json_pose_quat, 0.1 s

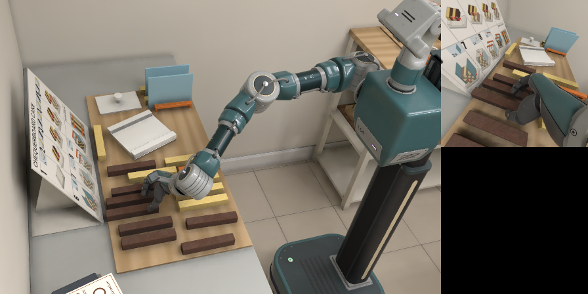R 731 -47 65, 43 -2 -90, -2 -100 1, 39, tips 15 20 124, 23 74 125, 6 74 126, -10 40 66, -22 39 60. Base. Camera 907 832 1128, -29 -67 -68, -95 31 10
{"arm": {"position": [0.731, -0.047, 0.065], "rotation": [0.007, 0.975, -0.011, 0.223], "gripper": 0.039, "thumb": [0.015, 0.020, 0.124], "index": [0.023, 0.074, 0.125], "middle": [0.006, 0.074, 0.126], "ring": [-0.010, 0.040, 0.066], "little": [-0.022, 0.039, 0.060]}, "base": [0.000, 0.000, 0.000]}

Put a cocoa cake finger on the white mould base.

{"arm": {"position": [0.731, -0.047, 0.054], "rotation": [0.011, 0.975, -0.010, 0.222], "gripper": 0.034, "thumb": [0.015, 0.025, 0.124], "index": [0.023, 0.070, 0.125], "middle": [0.006, 0.069, 0.126], "ring": [-0.010, 0.041, 0.066], "little": [-0.021, 0.039, 0.060]}}
